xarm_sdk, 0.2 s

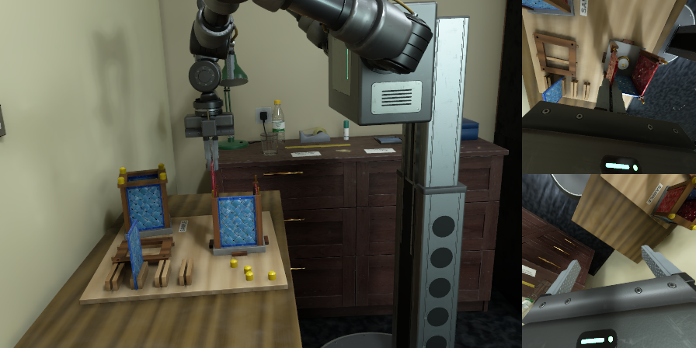R 466 -203 396, 0 0 -100, 71 71 0, 110. L 475 162 216, 0 0 -100, -100 -1 0, 2. Base. Camera 414 1244 488, -5 -96 -27, -100 6 -5
right.set_servo_cartesian([465.9, -203.5, 396.1, -180.0, 0.0, 134.9])
right.set_gripper_position(850)
left.set_servo_cartesian([475.3, 161.7, 216.4, 179.9, -0.2, -89.7])
left.set_gripper_position(17)
base.move(0.0, 0.0, 0.0)

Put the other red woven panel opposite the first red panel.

right.set_servo_cartesian([466.5, -203.3, 395.7, -179.9, 0.0, 134.9])
left.set_servo_cartesian([475.4, 161.7, 178.2, 180.0, -0.2, -89.7])
left.set_gripper_position(1)
base.move(0.1, 0.0, 0.0)
